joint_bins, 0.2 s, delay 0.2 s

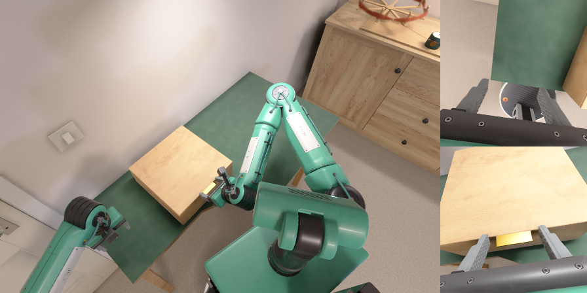R joints 100 18 -108 144 39 -94 116, 418 -17 128, 73 18 -66, 25 -97 0, 80. L joints 99 75 -81 129 -78 102 -110, 414 343 204, 0 0 -100, 24 -97 0, 80. Torso joints 532. Base. Camera 29 182 1019, 48 -31 -82, -57 -82 -2

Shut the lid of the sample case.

132 132 139 127 148 133 121 185 128 128 128 128 128 128 128 185 128 128 128 128
